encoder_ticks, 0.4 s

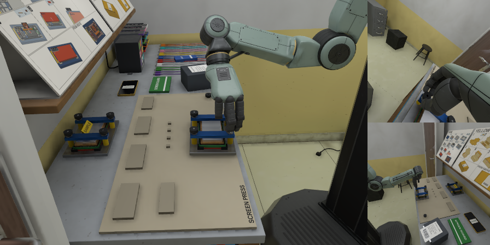R joints 21 10 97 40 -108 -83, 500 -26 86, -3 3 -100, 25 97 3, 17, tips 20 37 149, 31 73 150, 8 74 150, -13 52 68. Torso joints 731. Base. Camera 853 602 504, -28 -82 -50, -94 34 -3
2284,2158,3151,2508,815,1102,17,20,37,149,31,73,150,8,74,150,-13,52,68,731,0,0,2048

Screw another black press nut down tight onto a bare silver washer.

2285,2144,3158,2503,837,1089,2,21,53,144,29,65,148,7,66,147,-13,52,68,731,0,0,2048
